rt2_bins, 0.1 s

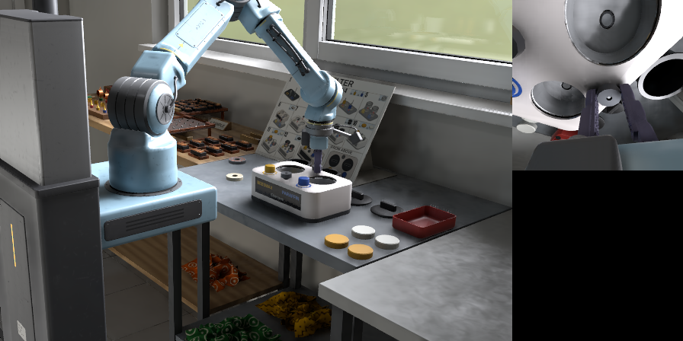R 500 -92 94, 1 1 -100, 68 73 1, 26. Base. Camera -598 -1191 556, 61 74 -29, 78 -63 2

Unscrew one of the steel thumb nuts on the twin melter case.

0 128 128 128 127 129 135 191 128 128 128
